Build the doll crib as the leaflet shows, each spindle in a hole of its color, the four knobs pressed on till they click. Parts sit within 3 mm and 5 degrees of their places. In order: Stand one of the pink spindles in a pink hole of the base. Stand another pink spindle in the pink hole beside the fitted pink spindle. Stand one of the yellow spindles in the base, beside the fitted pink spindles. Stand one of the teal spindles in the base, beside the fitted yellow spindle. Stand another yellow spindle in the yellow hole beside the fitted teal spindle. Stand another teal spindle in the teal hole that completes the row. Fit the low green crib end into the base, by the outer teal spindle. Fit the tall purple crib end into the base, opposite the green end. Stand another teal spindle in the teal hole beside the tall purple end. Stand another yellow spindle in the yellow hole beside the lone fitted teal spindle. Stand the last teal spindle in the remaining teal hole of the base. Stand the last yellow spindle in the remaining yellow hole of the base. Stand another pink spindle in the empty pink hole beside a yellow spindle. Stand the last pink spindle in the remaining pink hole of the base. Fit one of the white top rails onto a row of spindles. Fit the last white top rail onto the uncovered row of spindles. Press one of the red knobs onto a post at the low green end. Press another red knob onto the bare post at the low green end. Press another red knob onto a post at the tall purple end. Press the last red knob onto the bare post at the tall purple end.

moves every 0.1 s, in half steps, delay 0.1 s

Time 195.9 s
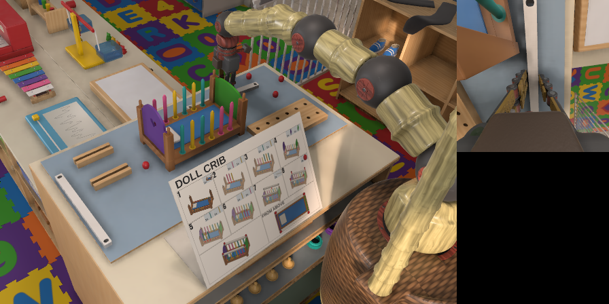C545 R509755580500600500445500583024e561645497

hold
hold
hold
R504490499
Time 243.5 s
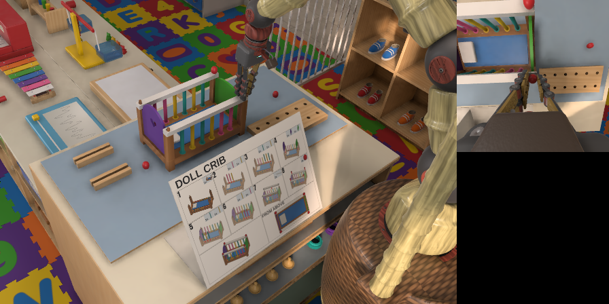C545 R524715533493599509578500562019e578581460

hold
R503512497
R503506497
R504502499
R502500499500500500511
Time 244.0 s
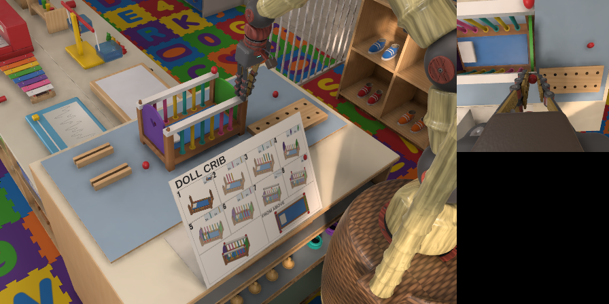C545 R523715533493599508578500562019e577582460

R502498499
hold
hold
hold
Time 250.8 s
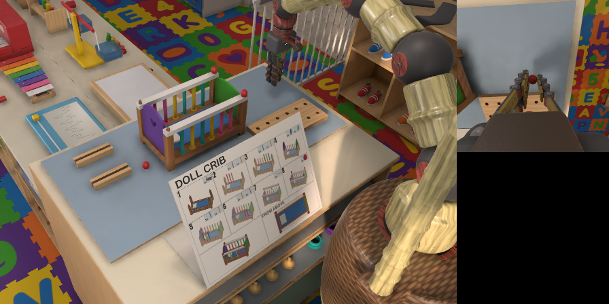C545 R552735584499600501578500563019e585615496

R433424457
R426432455
R423440452
R420446451
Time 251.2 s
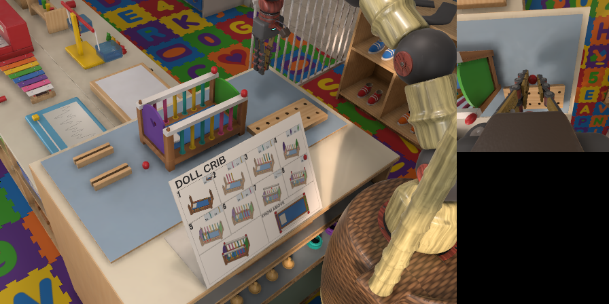C545 R538719575500600501578500563019e579604488

R417452449
R417458448
R414464446
R414466446
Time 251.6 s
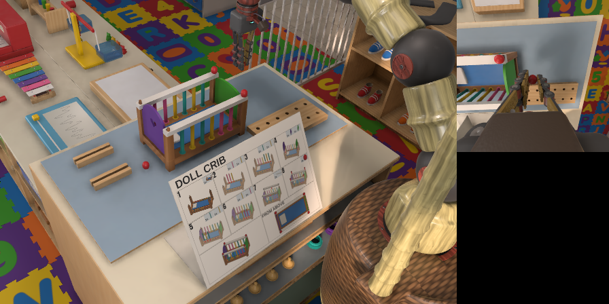C545 R520709564500600500578499562019e571599481

R414468446
R414470446
R413476445
R413480445
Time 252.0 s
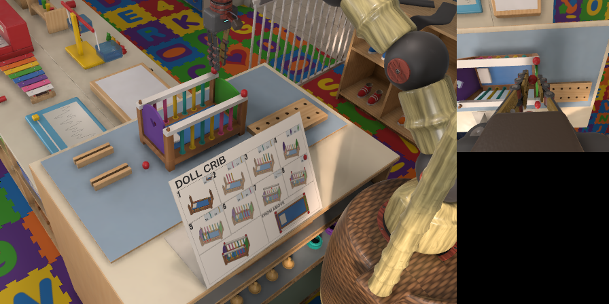C545 R500703553500600501578499563019e563598474

R412482445
R412484445
R412488445
R414492446
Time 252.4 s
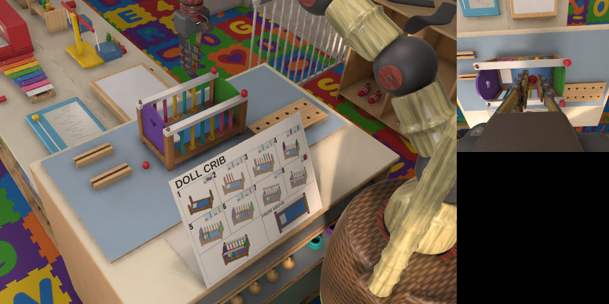C545 R480699541501600500578499563019e553601469

R413496445
R413498445
R417504448
R425510453
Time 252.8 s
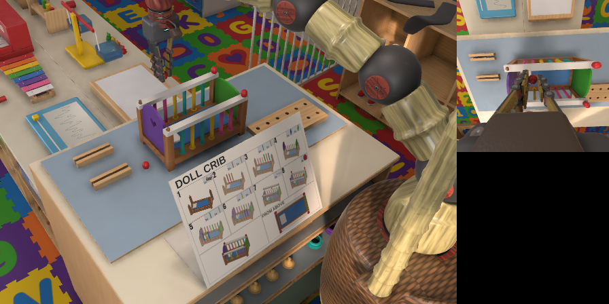C545 R460699529501600500578499562019e542609464

R441516462
R460518472
R481518484
R497514492
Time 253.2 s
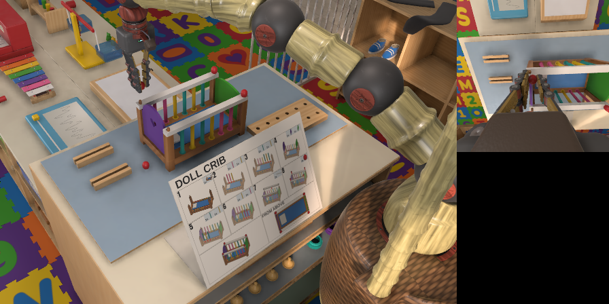C545 R446703521501600500578499563019e533619462

R503506497
hold
hold
hold
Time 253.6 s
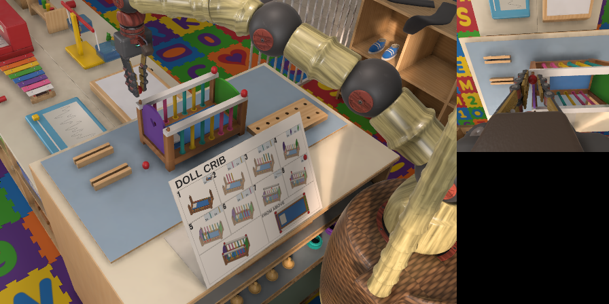C545 R445705520500600500578500563019e532621462

hold
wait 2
R506502498
R508512497
R508522497
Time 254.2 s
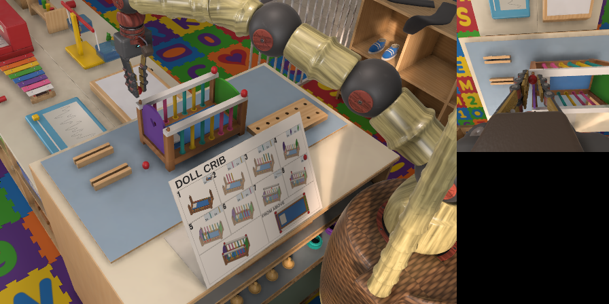C545 R445706520500600500578500563019e532621462

R506526498
R506522498
R506518498
R506512498
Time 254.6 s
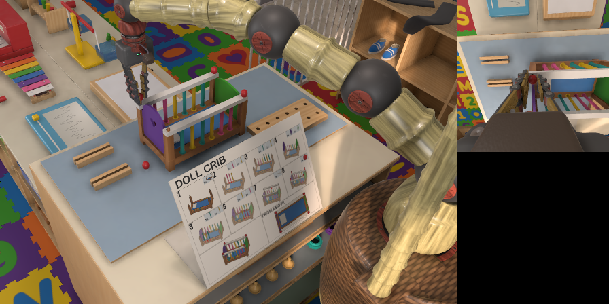C545 R445712520500600500578500563019e532622462

R504508499
hold
hold
hold
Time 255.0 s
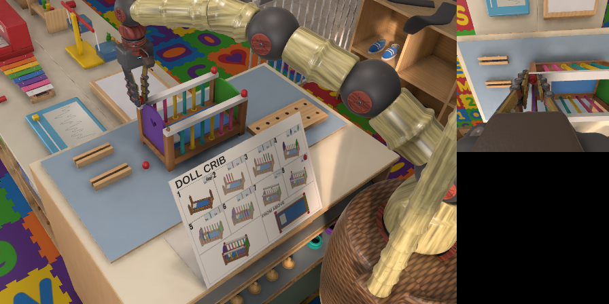C545 R445714520500600500578500563019e532623462

hold
R505502496
R505508496
R506512498
R508518497
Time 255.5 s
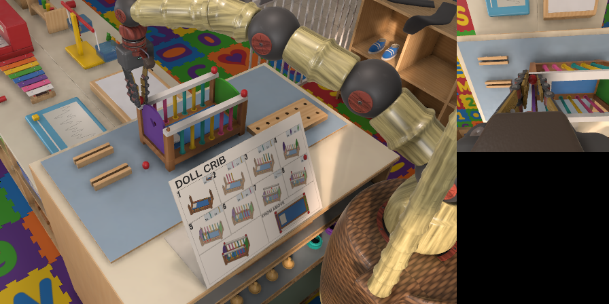C545 R445715520500600501578500563019e532623462

R507524495
R507526495
hold
hold
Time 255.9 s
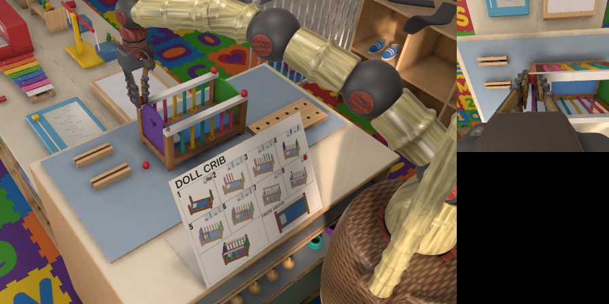C545 R445715520500600501578500562019e531624462

R505516496
R505510496
R504504499
R504498499498500501511
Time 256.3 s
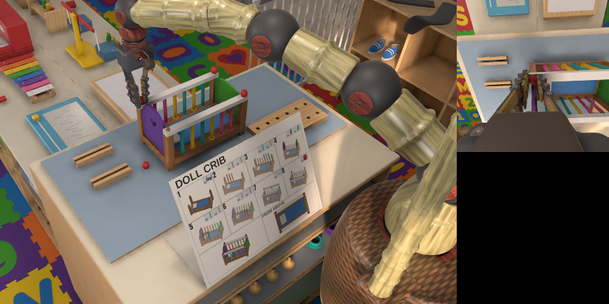C545 R445715520500600501578499562019e531625462

hold
hold
hold
hold
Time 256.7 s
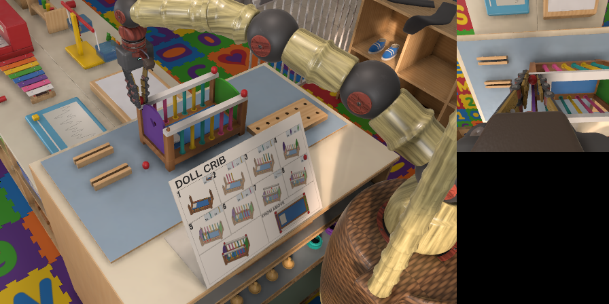C545 R445715520501600500578499562020e531625462

hold
R506498498
hold
R506496498
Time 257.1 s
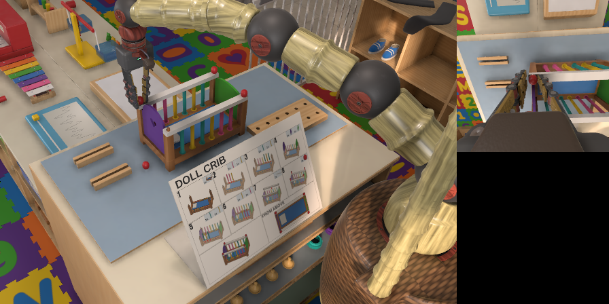C545 R445715520500600500578500562029e531624462

R506486498
R506472498
R505450496501502502500
R506440493501506502508
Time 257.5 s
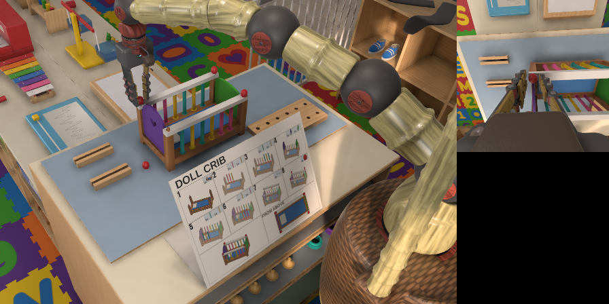C545 R445712520500600500578500562030e532623462

R506448487500514500500
R506464483500524500500
R505478479503530501500
R506482476503534501500
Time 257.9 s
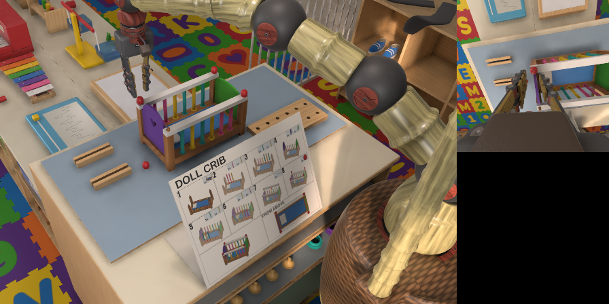C545 R445703517499600501586500551030e534616460

R507488474503536501500
R508492476503536501500
R508494476503536501500
R507494474503536501500
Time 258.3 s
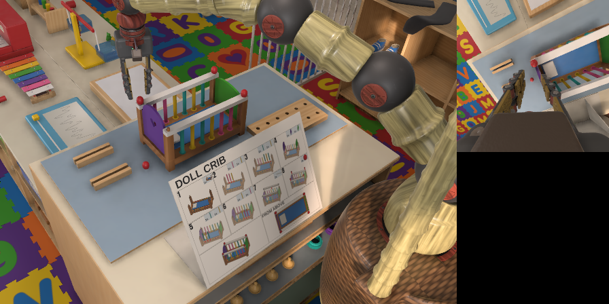C545 R446701512499600503596500526038e535610456

R507496472503536501500
R507498474504536500500
R506498476504536500500
R506500475502536499500
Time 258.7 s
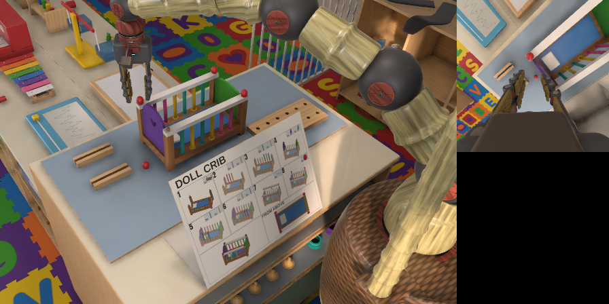C545 R447701507500600507600500499038e536605452

R507504474502536499500
R506504476503534501500
R508506476503534501500
R509510473502536499500
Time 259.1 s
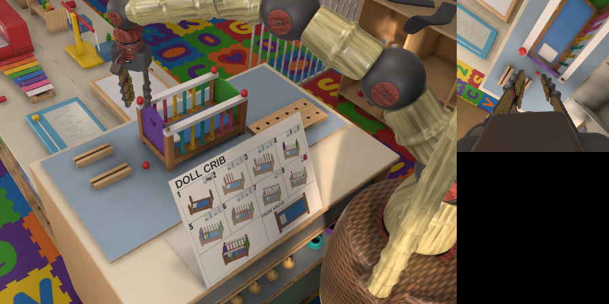C545 R448703501502600508596501472038e536603448

R507514474503536497500
R506516475503536497500
R506524475502536499500
R507532474502536499500
